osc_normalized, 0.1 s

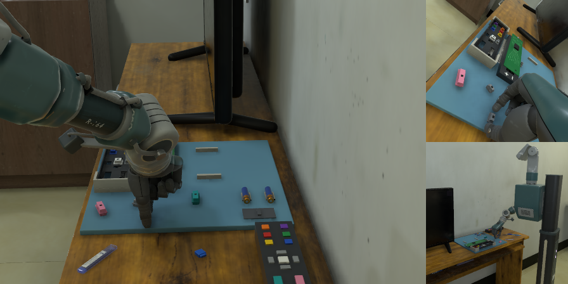R 409 -188 27, 1 6 -100, 30 95 6, 10, tips 15 29 125, 15 64 125, 7 44 74, -10 40 66, -22 39 59. Base. Camera 253 -1047 516, 27 88 -39, 95 -30 -1

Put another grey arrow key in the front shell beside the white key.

[0.000, 0.000, 0.000, 0.000, 0.000, 0.000, 0.86, -0.001, 0.025, 0.000, 0.001, -0.014, 0.000, 0.000, 0.000, 0.000, 0.000, 0.000, 0.000, 0.000, 0.000, 0.000, 0.000, 0.000, 0.000]
